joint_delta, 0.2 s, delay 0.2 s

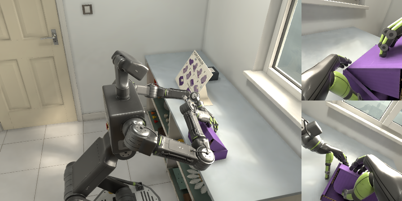R joints 68 21 -72 114 31 -90 87, 481 25 908, 12 24 -96, 99 -3 11, 56, tips 16 10 124, 21 79 125, 4 82 125, -13 82 122, -28 79 109. L joints 52 32 -55 72 99 -54 0, 550 70 812, -34 -59 -73, -86 50 0, 96, tips 15 11 123, 21 -105 124, 4 -106 125, -13 -106 122, -28 -104 102. Torso joints 354. Base. Camera -136 -1072 1905, 22 79 -56, 97 -26 1

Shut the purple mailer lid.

R456520433550307530546478t498510499i500496500m500496499r501498500l500497500 L500499500499500500500499t500499500i500499500m500500500r500501500l500501500 B500500500
